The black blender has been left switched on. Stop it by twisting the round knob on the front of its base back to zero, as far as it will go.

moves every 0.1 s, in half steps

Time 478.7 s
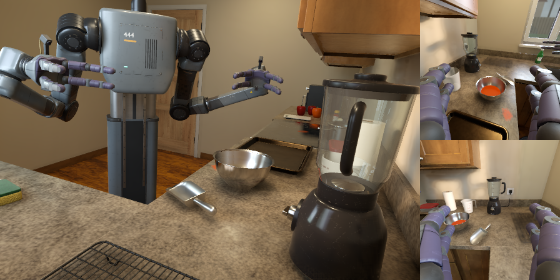C514 R419515441594508465465499406151t522413676i522587676m478587676r478413676e341556558 L547515533483513402401498516151t522588676i522412676m478412676r478588676e464555612

Rt500501500i500499500m500499500r500501500
R513506494503500502500t500509500i500491500m500491500r500509500
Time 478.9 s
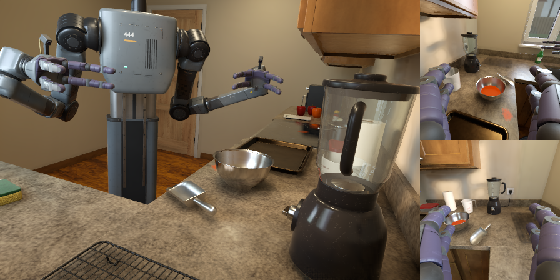C514 R419515441594508465465499406151t522413676i522587676m478587676r478413676e341556558 L547515533483513402401498516151t522588676i522412676m478412676r478588676e464555612

R530514485508500502500t500512500i500488500m500488500r500512500
R553522473514498503500t500511500i500489500m500489500r500511500
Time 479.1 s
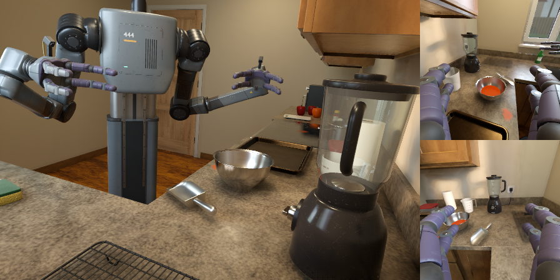C514 R423517439594510466466503406135t522423676i522577676m478577676r478423676e339557555 L547515533483513402401498516151t522588676i522412676m478412676r478588676e464555612

R574532459520498505500t500508499i500490499m500490499r500510499
R585538452525500505500t500505500i500489500m500489500r500511500
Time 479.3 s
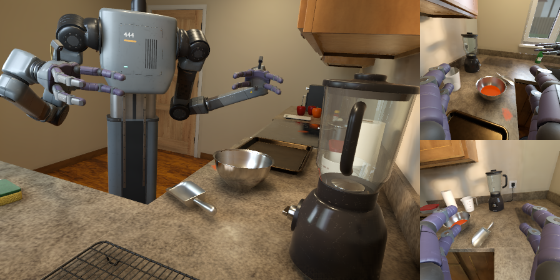C514 R433522434594515468466511406124t522428676i522571676m478571676r478429676e336559546 L547515533484513402401498516151t522588676i522412676m478412676r478588676e464555612

R587540453525500505500t500505500i500489500m500489500r500511500e499520401
R588538456524498507500t500506500i500488500m500488500r500512500e514520400
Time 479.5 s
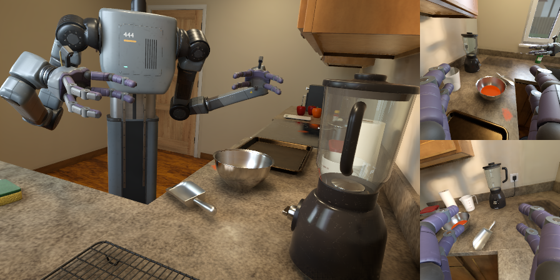C514 R442526428594519470467519408114t522430676i522564676m478564676r478436676e336561535 L547515533484513402401498516151t522588676i522412676m478412676r478588676e464555612

R588538456524498507500t500508500i500489500m500489500r500511500e523516400
R588538456524500507500t500508500i500489500m500489500r500511500e534512404
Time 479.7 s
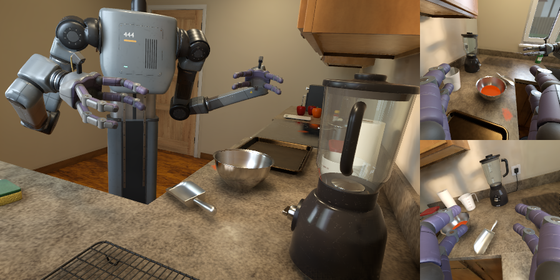C514 R452531424593524473467527409102t522436676i522557676m478557676r478443676e339563523 L547515533484513402401498516151t522588676i522412676m478412676r478588676e464555612

R588540456524500507500t500508500i500488500m500488500r500512500e545512410
R588540456524498507500t500509500i500488500m500488500r500512500e553508415
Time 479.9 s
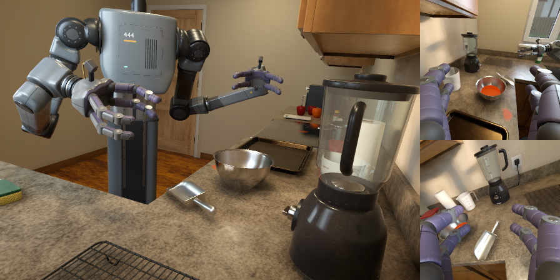C514 R462535419593529476467534412090t522441676i522550676m478550676r478450676e343564513 L547515533484513402401498516151t522588676i522412676m478412676r478588676e464555612

R588540456524498507500t500509500i500488500m500488500r500512500e559504421
R589540457524500507500t500509500i500488500m500488500r500512500e565500427
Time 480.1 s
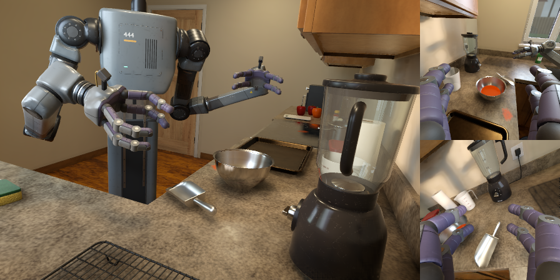C514 R472540414592533480467541415077t522447676i522543676m478543676r478457676e350565504 L547515533484513402401498516151t522588676i522412676m478412676r478588676e464555612

R591540458524500507500t500509500i500489500m500489500r500511500e571496432
R590540459525498505500t500512500i500495500m500495500r500505500e575492437
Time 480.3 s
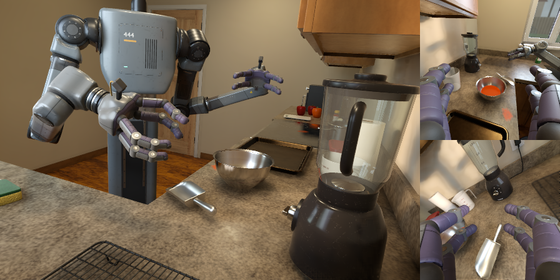C514 R482545409592537484466548419065t522452676i522537676m478537676r478463676e358564496 L547515533484513402401498516151t522588676i522412676m478412676r478588676e464555612

R590540459525498505500t500512500i500496500m500496500r500504500e576488440
R590540459524500507500t500512500e578484444
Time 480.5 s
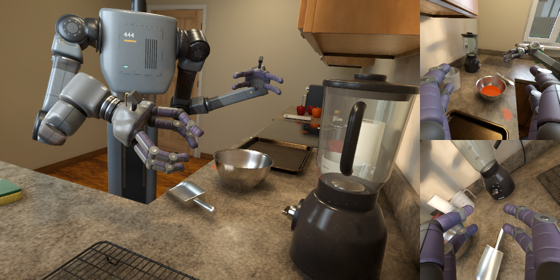C514 R492549404591540488466555424055t522461676i522535676m478535676r478465676e366563489 L547515533484513402401498516151t522588676i522412676m478412676r478588676e464555612

R591540462524500507500t500503499i500492498m500492498r500508498e580478449
R592542465524500507500t500510497i500481495m500481495r500519495e581472452
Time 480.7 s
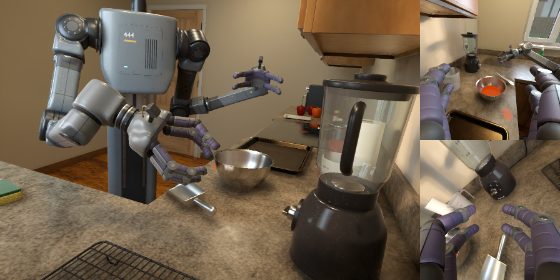C514 R502554400590543493465561429048t522464676i522531675m478531675r478469675e375561483 L547515533484513402401498516151t522588676i522412676m478412676r478588676e464555612

R592542465524500507500t500504499i500495499m500495499r500505499e582466453
R592542465522500506500t500511499i500490498m500490498r500510498e584460454
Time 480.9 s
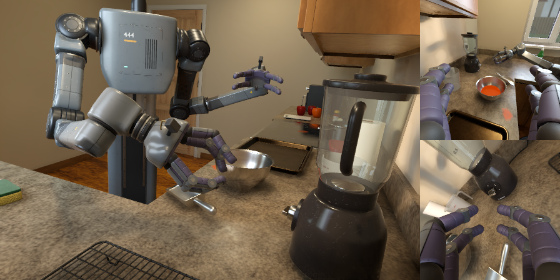C514 R512559396589546497464567435035t522469674i522524674m478524674r478476674e384557478 L547515533484513402401498516151t522588676i522412676m478412676r478588676e464555612

R594544469523500504500t500497502i500511503m500511503r500489503e585452456
R586540478522500506500e579448462
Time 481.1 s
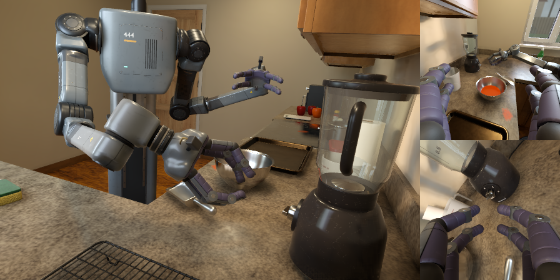C514 R522564393588547502463572441037t522470675i522526675m478526675r478474675e393551473 L547515533484513402401498516151t522588676i522412676m478412676r478588676e464555612

R573534485518500505500e570450471
R558526492514500503500t500498500
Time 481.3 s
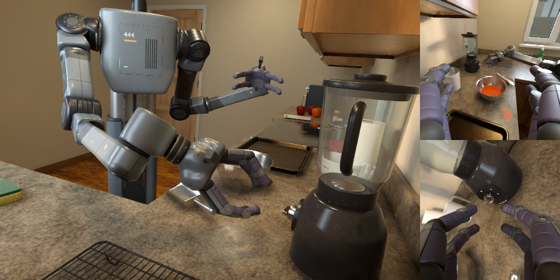C514 R529568391587548506462575445047t522466676i522533676m478533676r478467676e401545469 L547515533484513402401498516151t522588676i522412676m478412676r478588676e464555612

R540520498511500502500
R524512502
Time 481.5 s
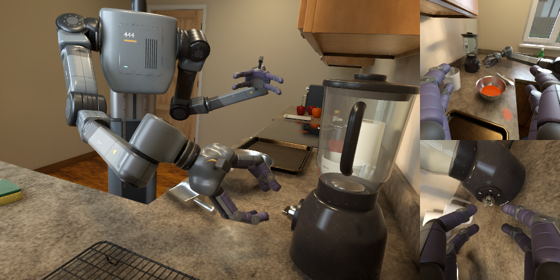C514 R533570391587549508462577448048t522466676i522533676m478533676r478467676e406541467 L547515533484513402401498516151t522588676i522412676m478412676r478588676e464555612

R508506502502502501500
R502500501
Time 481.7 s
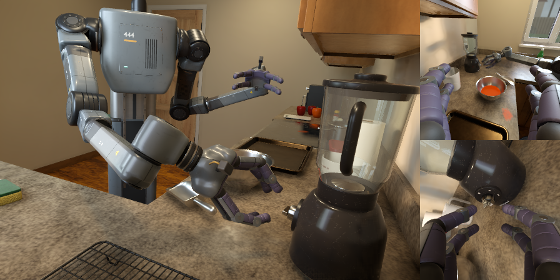C514 R534570392587549508461577449048t522466676i522533676m478533676r478467676e407541467 L547515533484513402401498516151t522588676i522412676m478412676r478588676e464555612

hold
Ri500499500m500499500r500501500
R504500500t500502500i500496499m500496499r500504499
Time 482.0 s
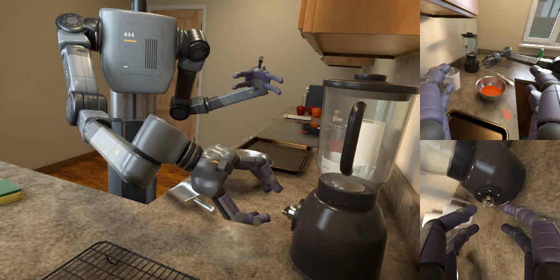C514 R534570392587549507461577449048t522466676i522533676m478533676r478467676e407541467 L547515533484513402401498516151t522588676i522412676m478412676r478588676e464555612

R511504502t500511498i500484496m500484496r500516496
R518508501t500503500i500494499m500494499r500505499
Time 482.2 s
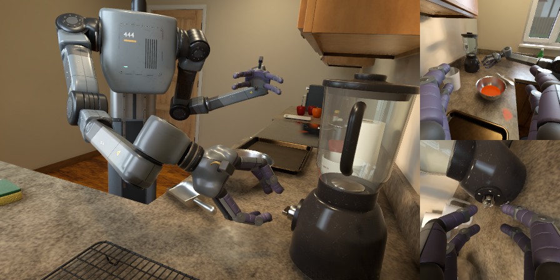C514 R535571392587549507461577449039t522470675i522528675m478528675r478472675e408540467 L547515533484513402401498516151t522588676i522412676m478412676r478588676e464555612

R525512501t500512497i500484496m500484496r500516496
R529514503t500497501i500507502m500507502r500493502
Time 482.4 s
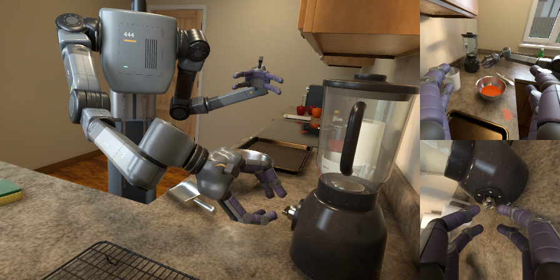C514 R537571392587549508461577449031t522473675i522523674m478523674r478476674e410538466 L547515533484513402401498516151t522588676i522412676m478412676r478588676e464555612

R530512504
R529510503500502500500
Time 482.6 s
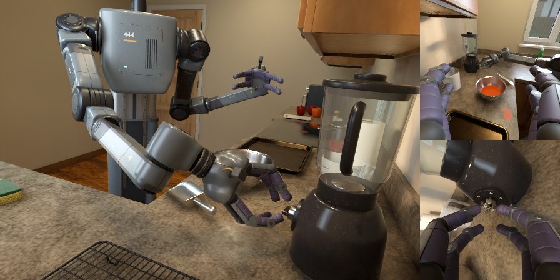C514 R541573392587549508462577449034t522473675i522526675m478526675r478474675e413536466 L547515533484513402401498516151t522588676i522412676m478412676r478588676e464555612

R522510501t500499501i500501501m500501501r500499501
R517508503t500509500i500490500m500490500r500510500
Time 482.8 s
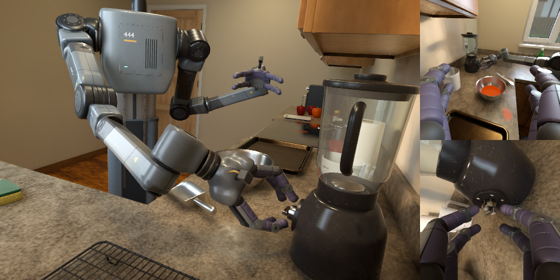C514 R544575392587549507461577449039t522471676i522529676m478529676r478471676e415534465 L547515533484513402401498516151t522588676i522412676m478412676r478588676e464555612

R512506500t500512500i500489500m500489500r500512500
R507502500t500502500i500499500m500499500r500501500
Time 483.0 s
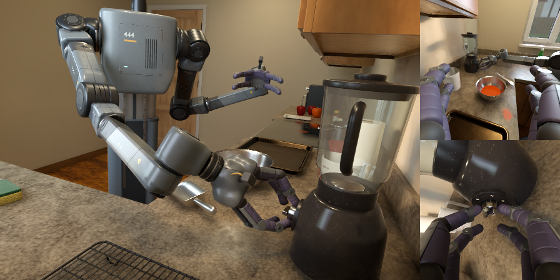C514 R545575392587549507461577449028t522476676i522524676m478522676r478478676e416533465 L547515533484513402401498516151t522588676i522412676m478412676r478588676e464555612

Rt500506497i500489496m500491496r500508496
Rt500515493i500475489m500479491r500520491
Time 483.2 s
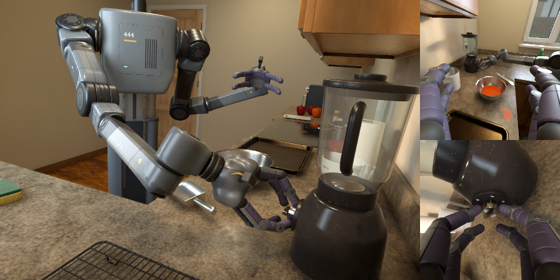C514 R546575392587549507461577449029t522476676i522524676m478521675r478479675e416533465 L546515533484513402401498516151t522588676i522412676m478412676r478588676e464555612

Rt500524489i500464483m500468484r500531484
R500500500496500502500i500466484m500477488r500524488
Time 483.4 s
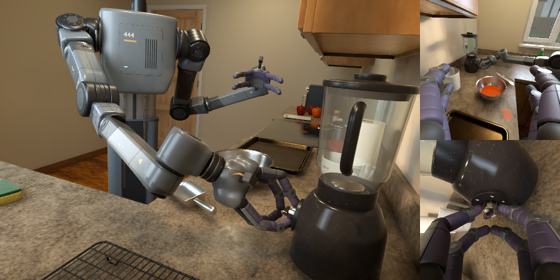C514 R546575392587549507461577449026t522477675i522523675m478508670r478491670e416533465 L547515533484513402401498516151t522588676i522412676m478412676r478588676e464555612

R500500500489500507500t500525489i500464483m500482491r500519491
R500500500481498512500t500525490r500518492
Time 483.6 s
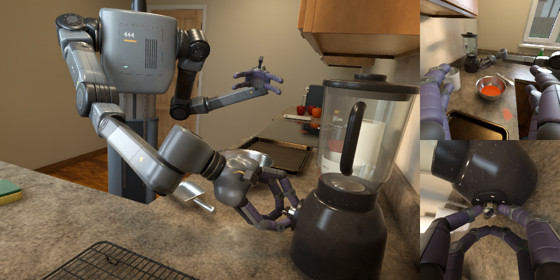C514 R546576392586551505459574446025t522478675i522522675m478506669r478493669e416533465 L547515533484513402401498516151t522588676i522412676m478412676r478588676e464555612

R500500500475498516500
R500500500471498518500
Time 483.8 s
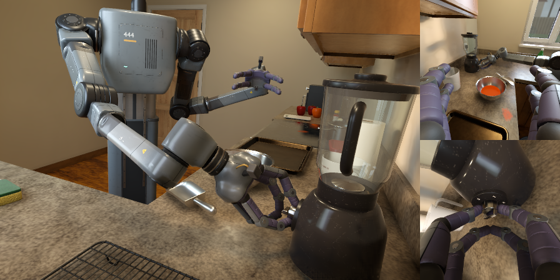C514 R546576392583556500455566439025t522478675i522522675m478507670r478493670e414534465 L547515533483513402401498516151t522588676i522412676m478412676r478588676e464555612

R500498500471498518500
R498498499471498518500e494504499
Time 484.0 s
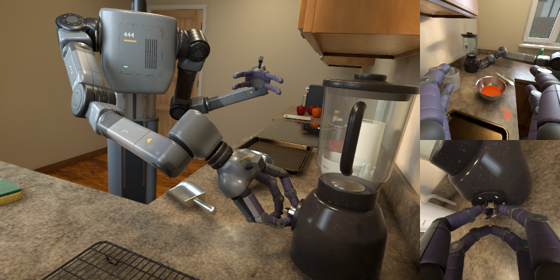C514 R545576392579561496452558434025t522478675i522523675m478507670r478493670e413535465 L547515533483513402401498516151t522588676i522412676m478412676r478588676e464555612

R498500499471498518500
R500498500471498518500
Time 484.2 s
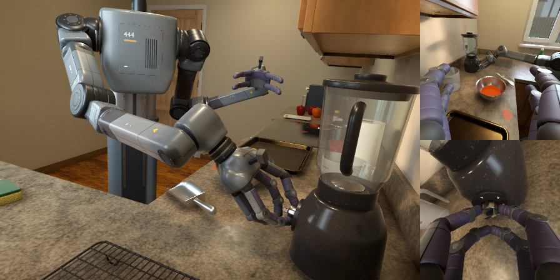C514 R545576392574566488448544426025t522478675i522523675m478507670r478493670e412535465 L547515533483513402401498516151t522588676i522412676m478412676r478588676e464555612

R500498500473498519500
R500498500473498519500
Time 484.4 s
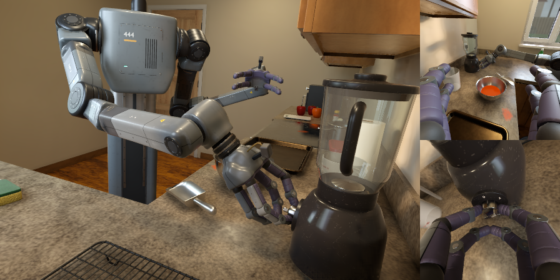C514 R545576391570569482447534423025t522478675i522523675m478507670r478493670e412535464 L547515533483513402401498516151t522588676i522412676m478412676r478588676e464555612

R500498500470498520500
R500498500470498520500e494484483
